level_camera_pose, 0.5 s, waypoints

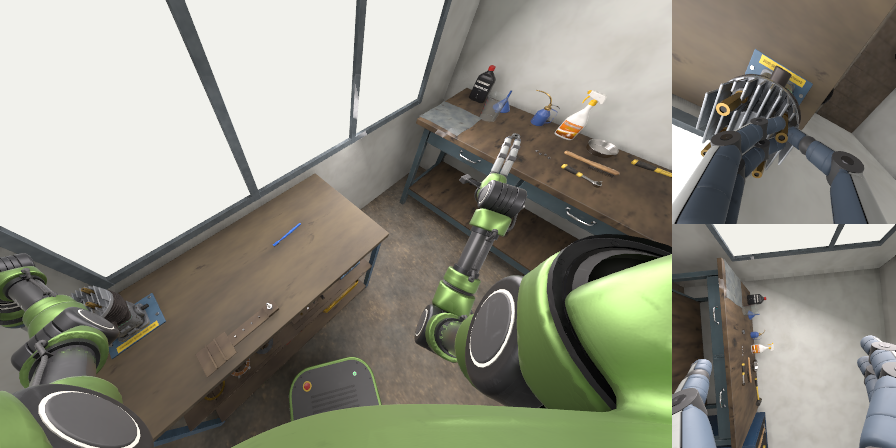R 489 492 563, 46 0 89, 0 -100 0, 126, tips 0 -87 139, 12 86 140, -12 85 140. L -824 759 177, -5 100 5, -40 2 -92, 0, tips 0 11 145, 12 -7 146, -12 -4 146. Base. Camera 1029, 0 82 57, 100 0 0
R622623391546500589500400500126t500500500i500500500m500500500 L294690294495600505460502408000t500500500i500500500m500500500 B500500500

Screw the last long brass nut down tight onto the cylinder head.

Ri500501499m500500499 L294689295503600498400503503000t500485493i500512494m500508496
